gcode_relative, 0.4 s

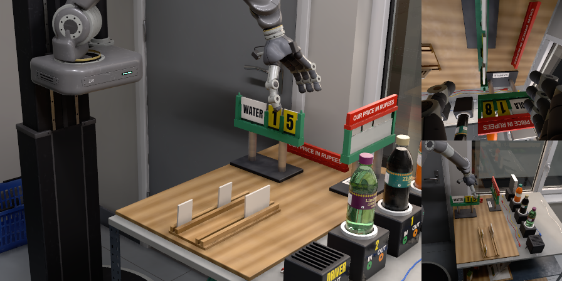R 528 424 273, 32 16 -94, -6 99 14, 133, tips 0 -80 176, 30 77 178, 0 76 178, -30 77 178. Base. Camera 1774 -1085 865, -68 64 -36, 68 73 1

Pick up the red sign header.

G91 G1 X-13.0 Y80.0 Z16.1 A-2.6 B5.4 C-1.0 S104.9
M100 (thumb) 0.0 7.4 -0.3
M100 (index) 0.0 -15.3 0.5
M100 (middle) 0.0 -14.6 0.6
M100 (ring) 0.0 -14.2 0.6
